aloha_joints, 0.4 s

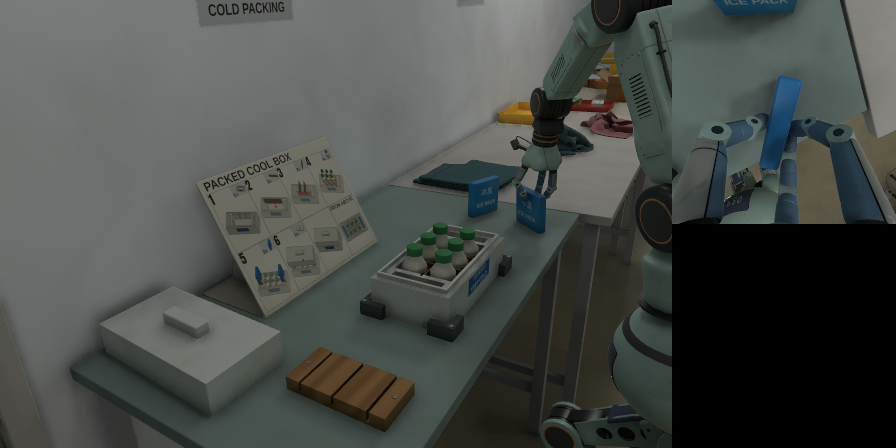R joints 46 9 118 11 35 93, 292 -319 90, 9 -14 -99, -83 -56 0, 17, tips 0 -26 147, 11 6 142, -4 10 146. Torso joints 147. Base. Camera -36 1012 566, 55 -75 -38, -82 -57 -6
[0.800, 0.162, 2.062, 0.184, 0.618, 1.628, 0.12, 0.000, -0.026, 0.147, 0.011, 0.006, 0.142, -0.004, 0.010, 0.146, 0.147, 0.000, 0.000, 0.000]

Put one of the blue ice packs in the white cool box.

[0.799, 0.125, 2.053, 0.192, 0.657, 1.594, 0.00, 0.000, -0.002, 0.136, -0.004, -0.003, 0.133, 0.016, -0.011, 0.128, 0.147, 0.000, 0.000, 0.000]
